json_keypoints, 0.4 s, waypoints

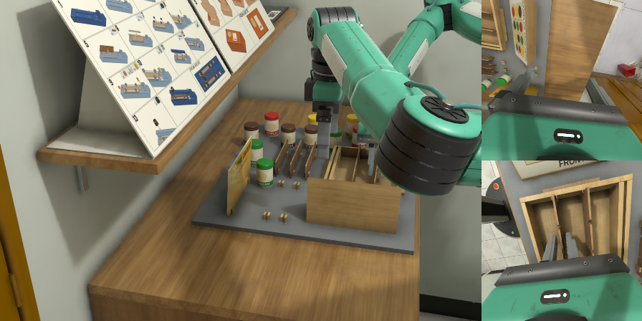R 456 -186 50, 0 25 -97, 100 0 0, 18. L 543 154 280, 0 0 -100, 0 100 0, 110. Base. Camera 425 1140 723, 25 -86 -44, -96 -27 -2
{"right": {"points": [455.8, -216.9, 166.2, 436.8, -186.3, 50.2, 475.2, -186.4, 50.2]}, "left": {"points": [542.6, 153.4, 400.0, 542.5, 218.9, 280.2, 542.6, 88.9, 279.8]}, "base": [0.0, 0.0, 0.000]}

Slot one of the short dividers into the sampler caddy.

{"right": {"points": [495.3, -221.0, 226.6, 476.2, -197.5, 108.9, 514.6, -197.6, 108.9]}, "left": {"points": [542.2, 153.2, 400.0, 542.0, 218.7, 280.3, 542.1, 88.7, 279.8]}, "base": [0.1, -0.1, 0.000]}
